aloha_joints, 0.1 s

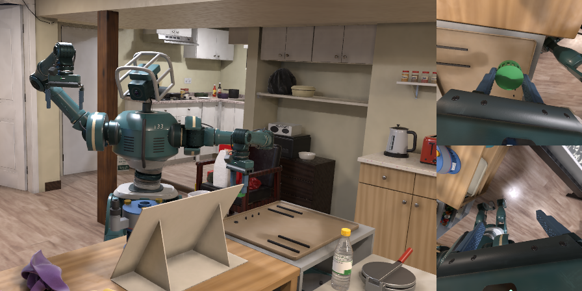R joints 0 134 40 98 -36 111 -144, 297 -292 467, 0 0 -100, 0 -100 0, 110. L joints 87 84 -77 117 -86 100 -22, 360 395 175, 0 0 -100, -81 -58 -1, 53. Torso joints 413. Base. Camera 2033 154 652, -98 9 -18, 8 100 5
[1.527, 1.474, -1.339, 2.035, -1.496, 1.740, -0.384, 0.48, -0.009, 2.339, 0.705, 1.711, -0.634, 1.937, -2.517, 1.00, 0.413, 0.000, 0.000, 0.000]

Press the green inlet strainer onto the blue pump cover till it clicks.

[1.541, 1.301, -1.312, 2.005, -1.486, 1.778, -0.239, 0.39, -0.009, 2.339, 0.705, 1.710, -0.634, 1.937, -2.517, 1.00, 0.413, 0.000, 0.000, 0.000]
